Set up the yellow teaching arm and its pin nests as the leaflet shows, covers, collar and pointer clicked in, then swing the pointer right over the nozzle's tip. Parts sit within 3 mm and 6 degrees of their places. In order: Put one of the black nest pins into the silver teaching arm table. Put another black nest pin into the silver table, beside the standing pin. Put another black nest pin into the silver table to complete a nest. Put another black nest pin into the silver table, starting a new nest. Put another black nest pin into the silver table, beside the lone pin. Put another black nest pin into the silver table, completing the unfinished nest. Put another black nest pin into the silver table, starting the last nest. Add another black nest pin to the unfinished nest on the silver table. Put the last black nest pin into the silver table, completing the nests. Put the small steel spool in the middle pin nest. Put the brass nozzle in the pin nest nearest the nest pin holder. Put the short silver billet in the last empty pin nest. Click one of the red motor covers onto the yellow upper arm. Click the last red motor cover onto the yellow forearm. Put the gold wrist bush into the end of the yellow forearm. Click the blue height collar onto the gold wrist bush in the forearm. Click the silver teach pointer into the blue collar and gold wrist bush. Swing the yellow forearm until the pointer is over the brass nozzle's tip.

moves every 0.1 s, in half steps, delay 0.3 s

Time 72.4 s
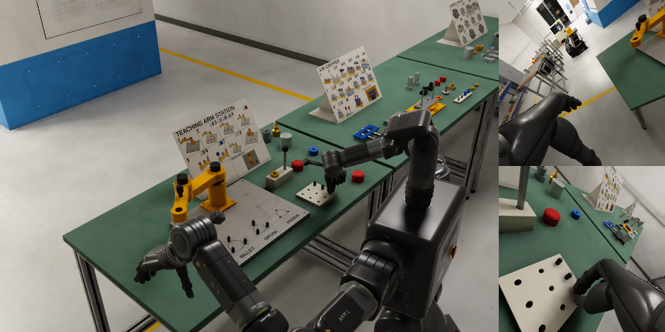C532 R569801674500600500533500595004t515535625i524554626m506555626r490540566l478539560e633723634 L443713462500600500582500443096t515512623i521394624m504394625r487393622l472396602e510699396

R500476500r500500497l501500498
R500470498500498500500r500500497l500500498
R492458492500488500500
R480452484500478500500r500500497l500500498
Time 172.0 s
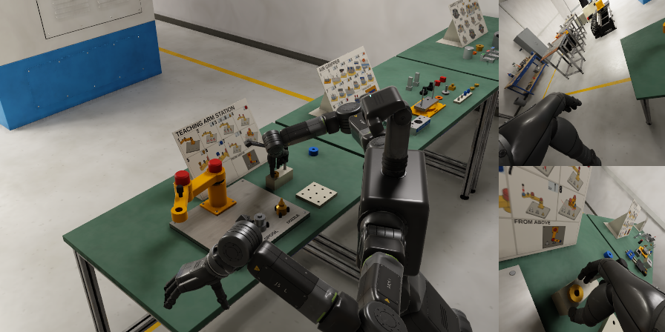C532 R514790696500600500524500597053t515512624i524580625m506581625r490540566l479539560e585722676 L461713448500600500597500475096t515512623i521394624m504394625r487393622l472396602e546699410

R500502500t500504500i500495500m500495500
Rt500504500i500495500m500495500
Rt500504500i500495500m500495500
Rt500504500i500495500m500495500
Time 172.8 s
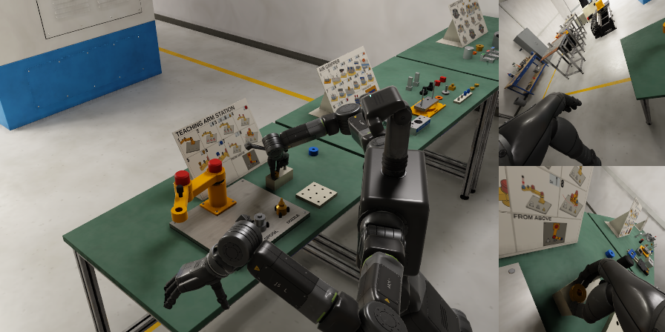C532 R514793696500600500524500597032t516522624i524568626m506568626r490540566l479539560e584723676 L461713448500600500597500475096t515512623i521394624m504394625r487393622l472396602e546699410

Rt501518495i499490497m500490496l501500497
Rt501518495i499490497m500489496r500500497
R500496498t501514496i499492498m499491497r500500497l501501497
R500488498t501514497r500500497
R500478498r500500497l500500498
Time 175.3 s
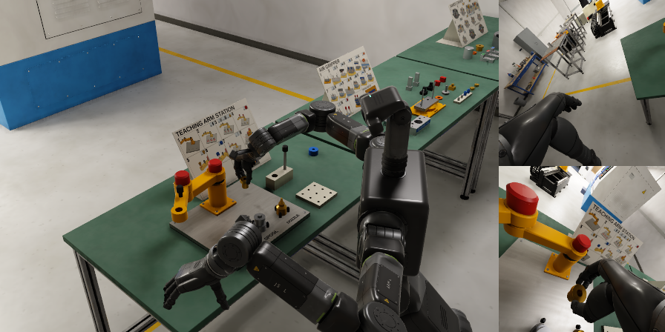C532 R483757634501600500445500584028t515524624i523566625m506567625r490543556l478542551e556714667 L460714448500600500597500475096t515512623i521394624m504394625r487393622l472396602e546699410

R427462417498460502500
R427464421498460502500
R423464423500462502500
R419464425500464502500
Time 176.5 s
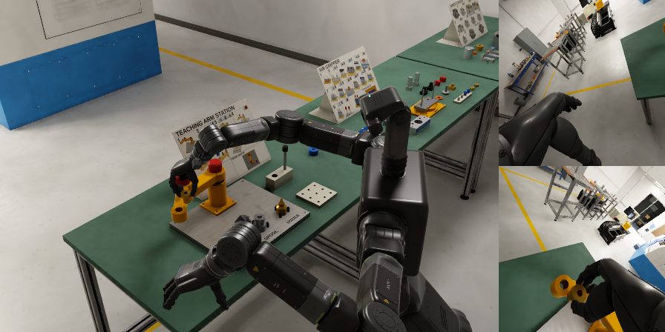C532 R435738588501600500403501523028t515524624i523566625m506567625r490543556l478542551e523705631 L460714448500600500597500475096t515512623i521394624m504394625r487393622l472396602e546698410

R500498500
hold
hold
R502498502
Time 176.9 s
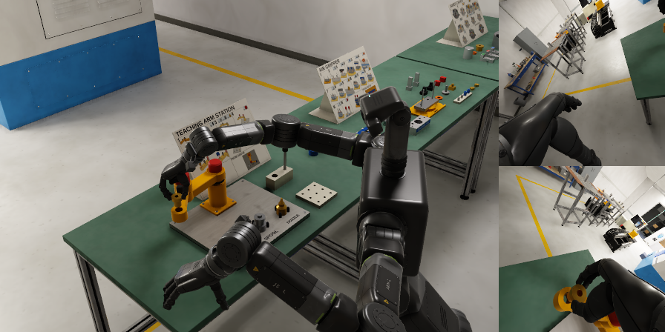C532 R430739585501600500401500516028t515524624i523566625m506567625r490543556l478542551e520705624 L460714448500600500597500475096t515512623i521394624m504394625r487393622l472396602e546698410

hold
R504496504
R506496504
hold
hold
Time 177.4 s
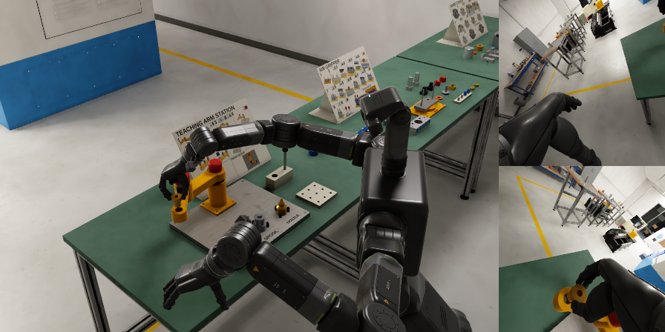C532 R430739585500600500401500516028t515524624i523566625m506567625r490543556l478542551e520705624 L460714448500600500597500475096t515512623i521394624m504394625r487393622l472396602e547698410

hold
R504504502
R504512500
R504512502
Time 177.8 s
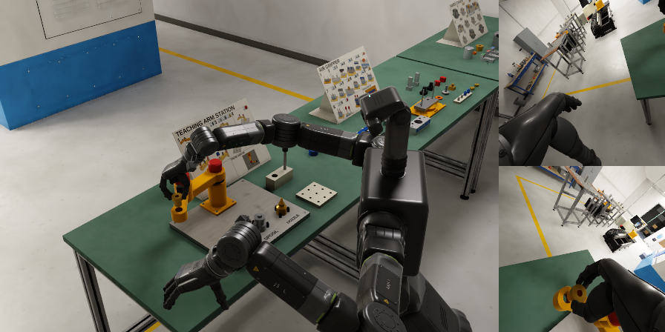C532 R430739585500600500401500516028t515524624i523566625m506567625r490543556l478542551e520705625 L460714448500600500597500475096t515512623i521394624m504394625r487393622l472396602e547698410

R504506502
hold
hold
R502496500
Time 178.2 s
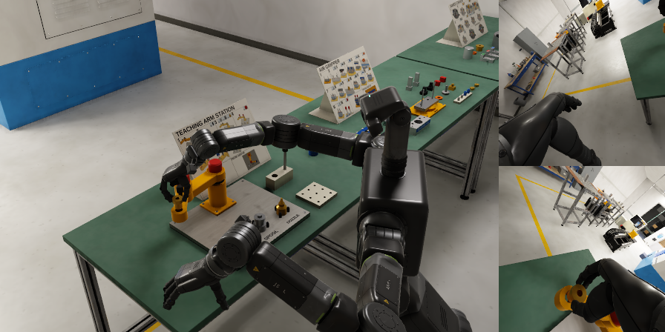C532 R431741585500600500401500516028t515524624i523566625m506567625r490543556l478542551e520706625 L460714448500600500597500475096t515512623i521394624m504394625r487393622l472396602e546698410

hold
hold
R502498502
R502502502
R502506502
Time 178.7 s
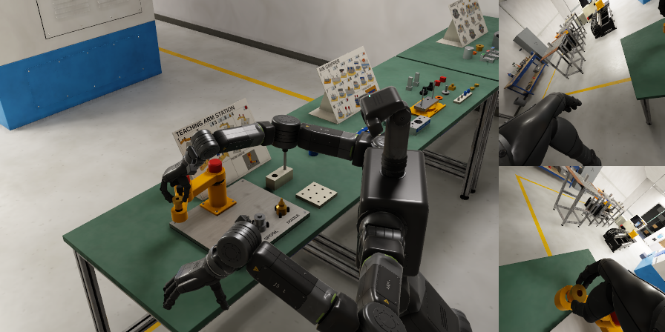C532 R431741585500600500401500516028t515524624i523566625m506567625r490543556l478542551e520706625 L460714448500600500597500475096t515512623i521394624m504394625r487393622l472396602e546698410

R502510502
R502510502
R504510502
R504508502
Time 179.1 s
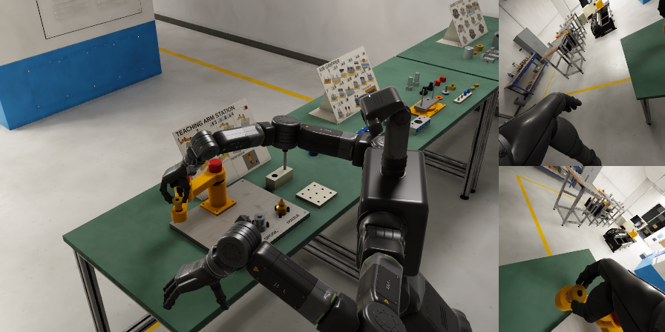C532 R430742585500600500401500516028t515524624i523566625m506567625r490543556l478542551e520706625 L460714448500600500597500475096t515512623i521394624m504394625r487393622l472396602e546698410

R504508502
R502508502
R502510502
R502510502
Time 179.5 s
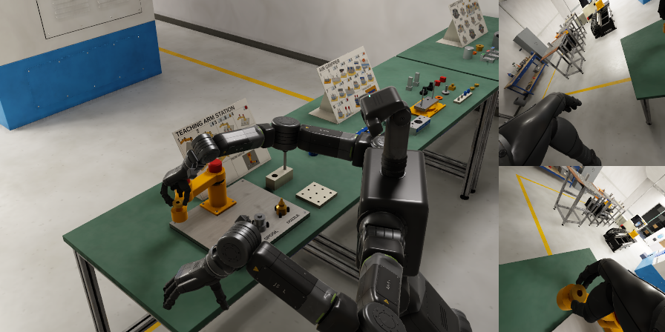C532 R431745585500600500401500516028t515524624i523566625m506567625r490543556l478542551e520708626 L460714448500600500597500475096t515512623i521394624m504394625r487393622l472396602e546698410

R502510502
R502508502
R504510502
hold
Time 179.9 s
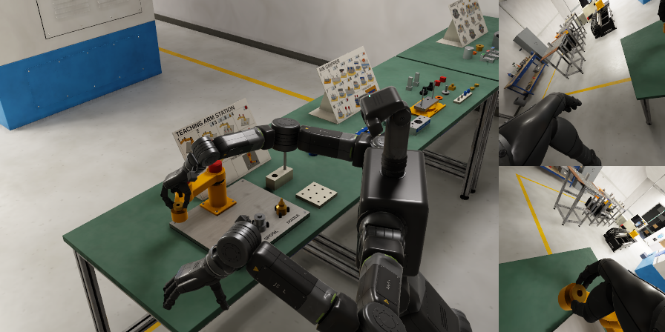C532 R430748585500600500401500516028t515524624i523566625m506567625r490543556l478542551e520709626 L460714448500600500597500475096t515512623i521394624m504394625r487393622l472396602e546698410

hold
R502502502t501520495m500491497
Rt500509498i500496499m500496499
Rt500499500i500501500m500501500
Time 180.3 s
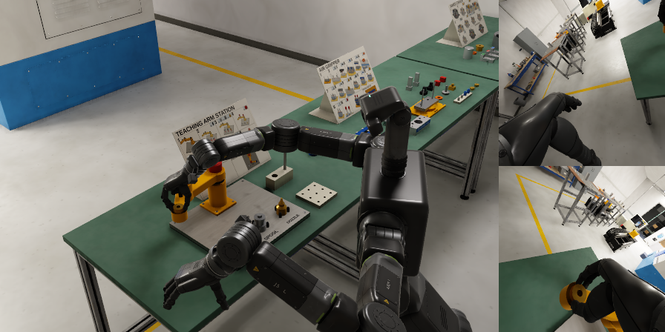C532 R430749585500600500401500516028t515523624i523566625m506567625r490543556l478542551e520710626 L460714448500600500597500475096t515512623i521394624m504394625r487393622l472396602e546698410

Ri500501500
Rt500499500i500502500m500502500
Rt500498500i500502500m500502500
R504498502t500497500i500504500m500504500
R502492502t500491500i500512500m500513500r500498504l500498504
R502484502t500487500i500520500m500520500r500499503l500499503
R504476502t500487500i500518500m500518500r500498507l501498506
R518466506t500492500i500509500m500508500r500499504l501500503
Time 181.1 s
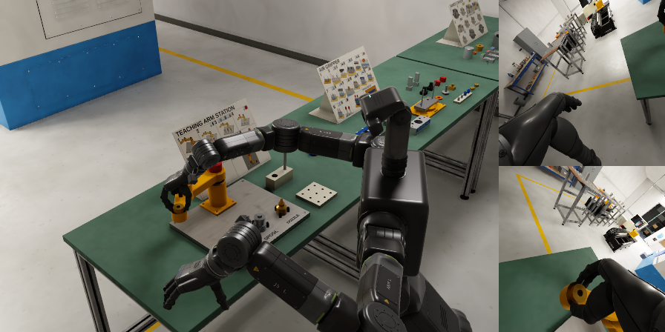C532 R431749585500600500401500516037t515519624i523570625m506571625r490543556l478542551e520710626 L460714448500600500597500475096t515512623i521394624m504394625r487393622l472396602e546698410

R536462513498502500500t500497500i500501500m500501500r500500504l500500503
R568470525498504500500r500500502l500500502
R595488535500506500500r500500502
R611506542500508500500r500500502
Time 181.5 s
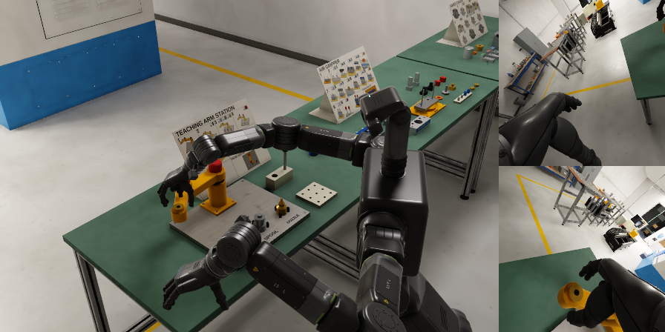C532 R432745585500600500401500516069t515505625i524589625m506590625r490541563l479540556e520708627 L460714448500600500597500475096t515512623i521394624m504394625r487393622l472396602e547698410

R613516546500510500500r500500502l500500501
R607524552500512498500r500499501
R603528560500514498500
R597528568500516498500l501499501
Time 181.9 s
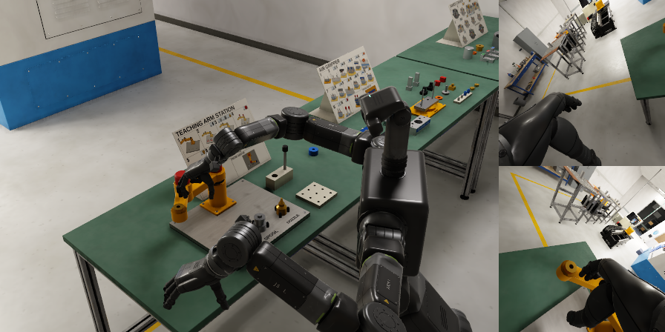C532 R450743592499600500402499520068t515505624i524588625m506589625r490541565l478540558e529707642 L460714448500600500597500475096t515512623i521394624m504394625r487393622l472396602e546698410

R593530577500518498500
R589530581500520498500
R585530583500522498500
R585530587500522498500
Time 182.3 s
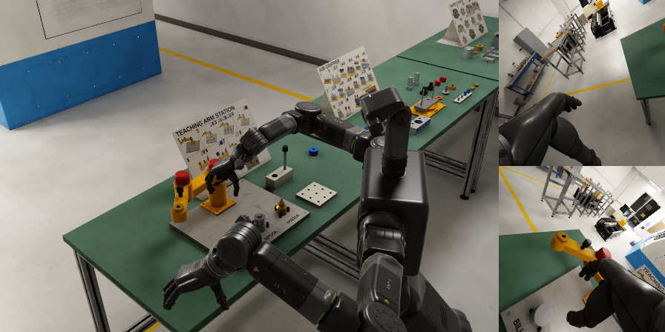C532 R469748604499600500405499530068t515505624i524588625m506589625r490540566l479539560e542710657 L460714448500600500597500476096t515512623i521394624m504394625r487393622l472396602e546698410

R581530587500522498500
R579530591500524498500
R575528589500526498500
R575528591500526498500
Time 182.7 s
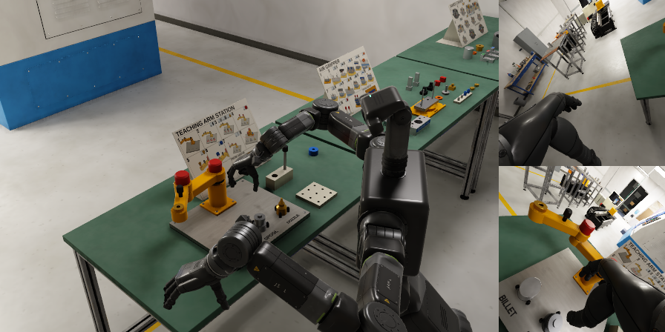C532 R486754620499600500410499543068t515505624i524588625m506589625r490540566l479539560e558713668 L460714448500600500597500475096t515512623i521394624m504394625r487393622l472396602e546699410

R573528591500526500500
R573530593500526500500
R574530595500526500500
R574530595500526498500
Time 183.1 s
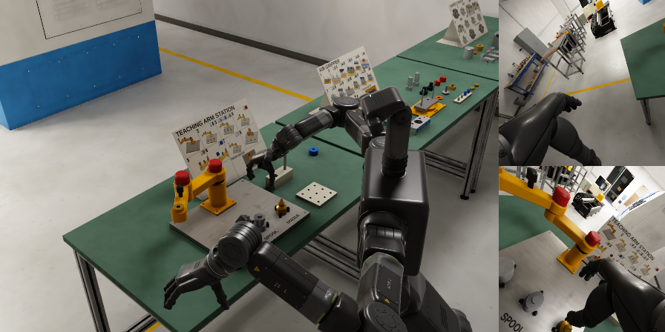C532 R501760637500600500419500558068t515505624i524588625m506589625r490540566l479539560e578715676 L461713448500600500597500475096t515512623i521394624m504394625r487393622l472396602e546699410

R571528593500528498500
R567528593500528500500
R568530595500528500500
R568530597500526500500
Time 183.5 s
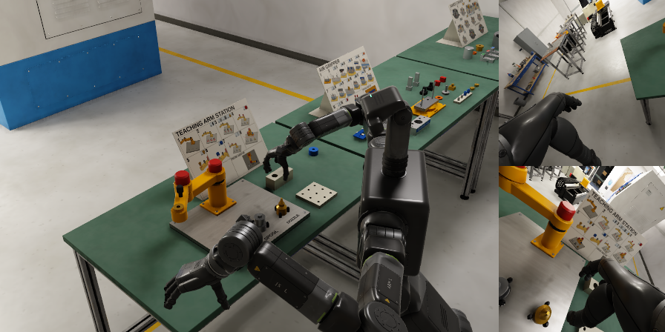C532 R516766656500600500430500572068t515505624i524588625m506589625r490540566l479539560e600715677 L461713448500600500597500475096t515512623i521394624m504394625r487393622l472396602e546699410

R566528595500526500500
R566528597500526500500e562488479
R564528597500526500500e554496481
R562528599502524500500
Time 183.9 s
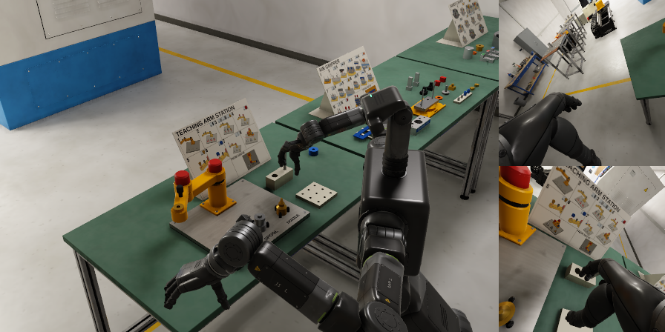C532 R529772674499600499445500583068t515505624i524588625m506589625r490540566l479539560e618713675 L461713448500600500597500475096t515512623i521394624m504394625r487393622l472396602e546699410

R560528599502522500500
R560532601500522498500
R556528601500522500500
R552528603500520500500
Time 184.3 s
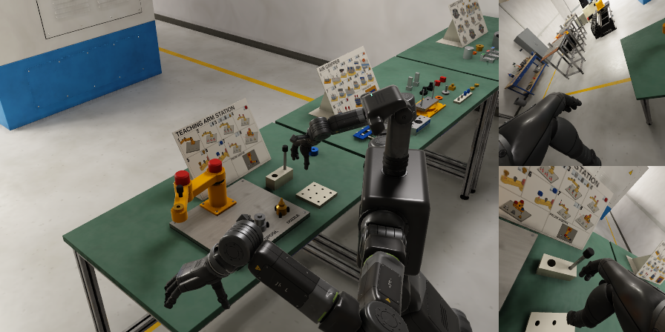C532 R542778693499600500460500592068t515505624i524588625m506589625r490540566l479539560e629711671 L461713448500600500597500475096t515512623i521394624m504394625r487393622l472396602e547698410

R550528605502520500500
R544528607502518500500e488510506
R538526609502516500500
R524526612500514500500
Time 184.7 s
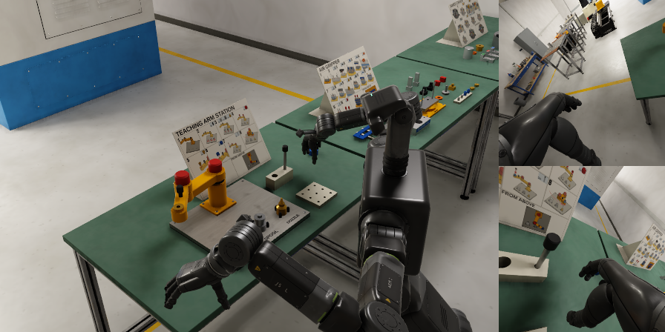C532 R554784713499600499473501596068t515505624i524588625m506589625r490540566l479539560e632709669 L461713448500600500597500475096t515512623i521394624m504394625r487393622l472396602e547698410

R516526616500512500500
R508528616502510498500
R504528610502508498500
R501528586502506500500
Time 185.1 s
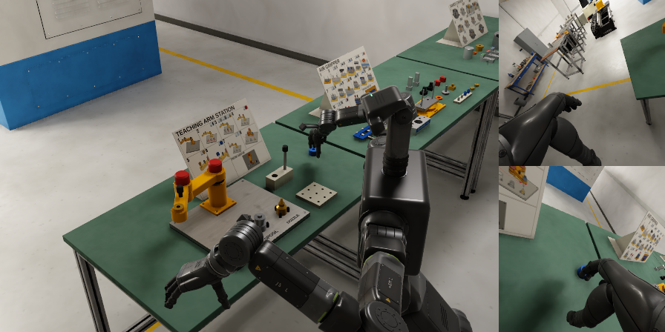C532 R561789735499600499484501599068t515505624i524588625m506589625r490540566l479539560e628711671 L461713448500600500597500475096t515512623i521394624m504394625r487393622l472396602e546699410

R499526560
R499518532
R498508514
R498500504
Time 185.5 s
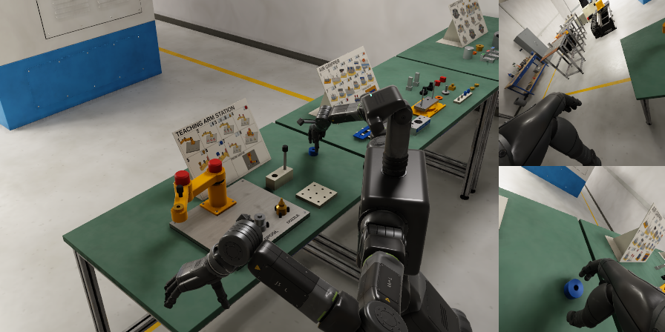C532 R562795755500600499489501599068t515505624i524588625m506589625r490540566l479539560e614715676 L461713449500600500597500475096t515512623i521394624m504394625r487393622l472396602e546699410

R498498500
hold
hold
hold
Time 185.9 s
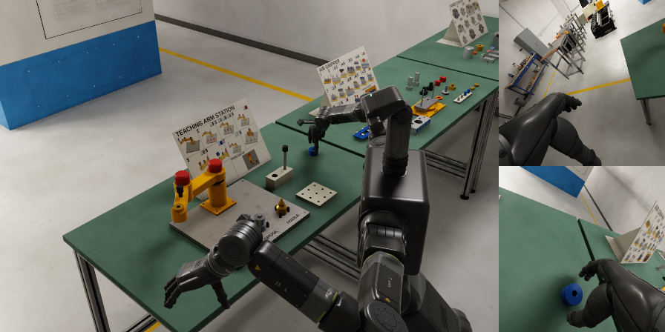C532 R562797758500600500489500599068t515505624i524588625m506589625r490540566l479539560e609717676 L461713449500600500597500475096t515512623i521394624m504394625r487393622l472396602e546699410

hold
R496498496
R494498496
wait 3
R498504500t500504500i500496500m500496500
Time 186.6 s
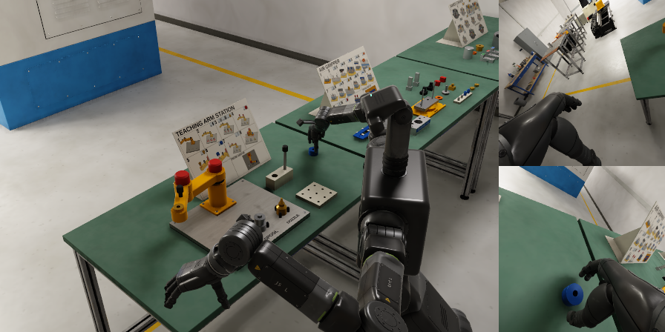C532 R562797758500600500489500599068t515505624i524588625m506589625r490540566l479539560e609717676 L461713449500600500597500475096t515512623i521394624m504394625r487393622l472396602e546698410

R498512500i500495500m500495500
R498522498t500504500i500495500m500495500
R500526498t500504500i500495500m500495500
R500524498t500504500i500495500m500495500
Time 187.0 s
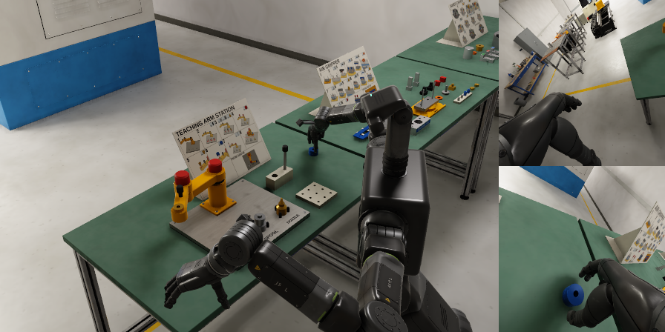C532 R562798758500600500489500599064t515507625i524586625m506587625r490540566l479539560e609717676 L461713449500600500597500475096t515512623i521394624m504394625r487393622l472396602e546698410

R498518500t500504500i500495500m500495500
R498508500t500504500i500495500m500495500
Rt500504500i500495500m500495500
Rt500504500i500495500m500495500
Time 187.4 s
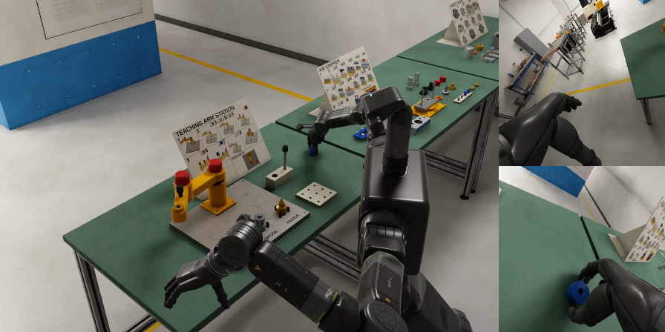C532 R562803758500600500489500599053t515512625i523580625m506580625r490540566l479539560e606718677 L461713449500600500597500475096t515512623i521394624m504394625r487393622l472396602e546699410

Rt500504500i500495500m500495500
Rt500504500i500495500m500495500
Rt500505500i500495500m500495500
Rt500501500i500499500m500499500
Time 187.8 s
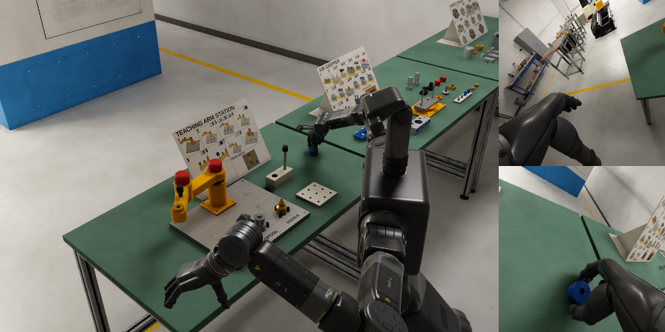C532 R562804758500600500489500599042t515517625i523573625m506574625r490540566l479539560e605719677 L461713449500600500597500475096t515512623i521394624m504394625r487393622l472396602e546699410

Rt500512498i499495499m500495498r500500499l500501499
Rt501523494i499490497m500490496r500500497l500500497
Rt502530492i499486496m500487495l501500497
Rm500487495r500500497l501500497
R498496500t503529492i498485496m500485495r500500497l501501497
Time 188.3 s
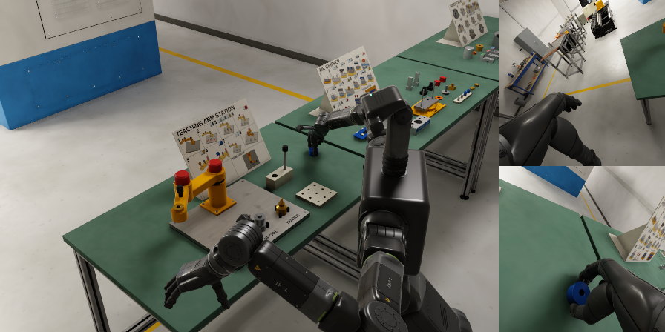C532 R562804758500600500489500599037t515519625i523570626m506571625r490540565l479539559e605719677 L461713449500600500597500475096t515512623i521394624m504394625r487393622l472396602e546699410

R498486500r500500497
R498474496m499485495r500500497l500500498
R498456480r500501497l500500498
R497444458
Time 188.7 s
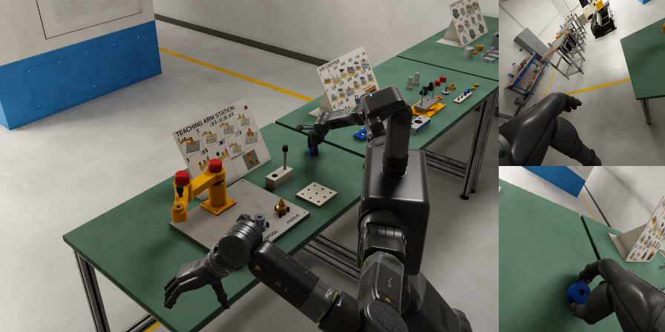C532 R562803758500600500489500599035t515520624i524569625m507571625r490540561l479540555e605719677 L461713449500600500597500475096t515512623i521394624m504394625r487393622l472396602e546699410

R495442428500496500500
R494448402500494500500r499501498l500501499e586474479
R492456388500492500500e582482475
R486464382498490500500
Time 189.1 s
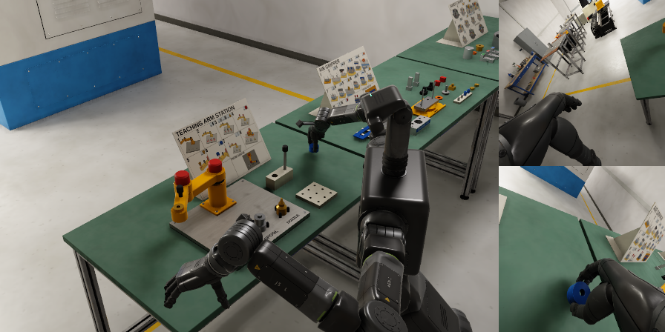C532 R561795753500600500489500599035t515520624i524569625m506570625r490541558l479540553e612716676 L461713449500600500597500475096t515512623i521394624m504394625r487393622l472396602e546698410

R476470382498486498500r500501499l500501499
R466472385498486498500
R458472389498484500500
R450470391498484500500e508502496
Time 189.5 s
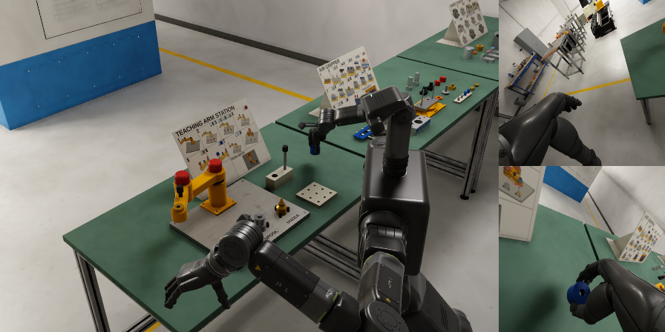C532 R559787731499600501483499599035t515520624i524569625m506570625r490541557l478541552e628711671 L461713448500600500597500476096t515512623i521394624m504394625r487393622l472396602e546698410

R446470395498482498500e496506502
R440470395498480498500e488508506
R438470397498478500500
R438472399498478500500
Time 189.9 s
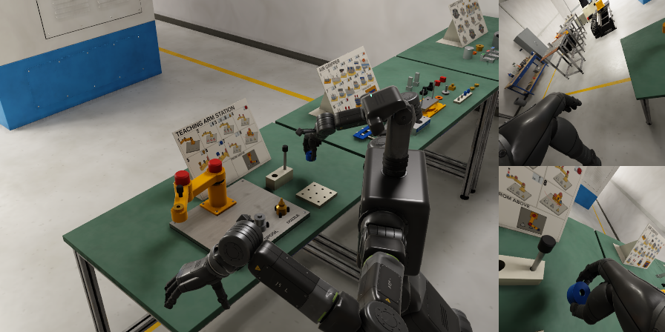C532 R551781710499600501473499596035t515520624i524569625m506570625r490542556l478542551e633709669 L461713448500600500597500475096t515512623i521394624m504394625r487393622l472396602e546699410

R434466401498478500500
R432468401498476498500
R430470405498476498500
R430470403498476500500
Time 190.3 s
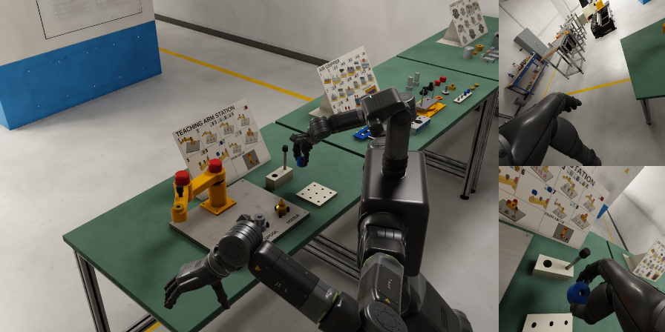C532 R540775689499600501459499591035t515519624i524569625m506570625r490542556l478542551e629711671 L461713448500600500597500475096t515512623i521394624m504394625r487393622l472396602e546699410

R431468407500476500500
R428468405500474500500
R429468407500474500500e402506514
R429470407498474500500e402500508
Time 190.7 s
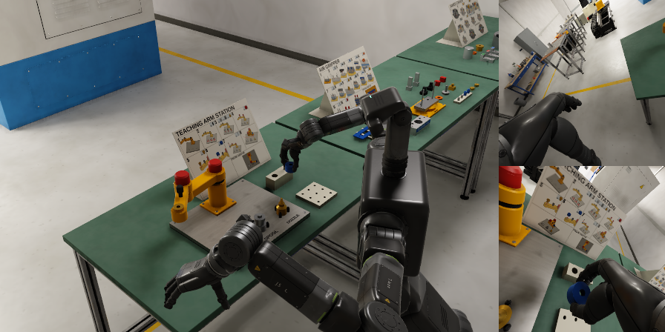C532 R527769670500600500445500584035t515519624i524569625m506570625r490542556l478542551e617713675 L461713448500600500597500475096t515512623i521394624m504394625r487393622l472396602e546699410

R429466407498474500500e398498502
R429470407498474500500e390500492
R427468409500476500500e390496488
R427468411500476500500
